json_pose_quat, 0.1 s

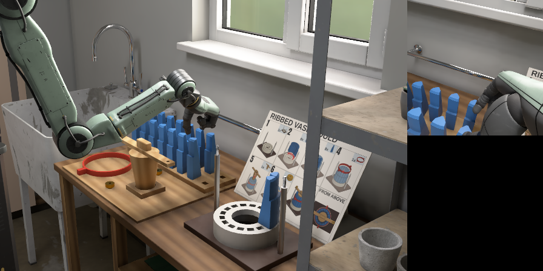R 627 -144 213, 16 37 -91, 95 -29 5, 22, tips 19 27 148, 20 85 150, 8 52 89, -13 48 79. Camera -701 -1155 814, 75 56 -35, 59 -80 0
{"arm": {"position": [0.627, -0.144, 0.213], "rotation": [0.102, -0.783, -0.586, -0.181], "gripper": 0.022, "thumb": [0.019, 0.027, 0.148], "index": [0.020, 0.085, 0.150], "middle": [0.008, 0.052, 0.089], "ring": [-0.013, 0.048, 0.079]}}

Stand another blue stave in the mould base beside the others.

{"arm": {"position": [0.629, -0.138, 0.204], "rotation": [0.110, -0.777, -0.591, -0.188], "index": [0.020, 0.085, 0.149], "middle": [0.008, 0.053, 0.089], "ring": [-0.013, 0.049, 0.079]}}
